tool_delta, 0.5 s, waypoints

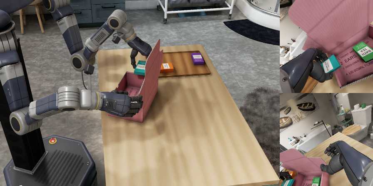R -21 723 925, 45 42 79, 87 0 -50, 39, tips 15 20 124, 21 74 126, 4 74 125, -13 75 122, -28 77 109. L 17 811 1249, 0 100 0, -96 0 27, 45, tips 16 -15 124, 21 -76 125, 4 -75 125, -13 -75 122, -28 -71 109. Base. Camera 1783, 1 61 79, 100 -1 0

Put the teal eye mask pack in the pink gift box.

R500500500500500500499t500500500i500500500r500500500l499500500 L585507530500500500485t500488498i500506499m500505499r500502500l500500500 B500500500
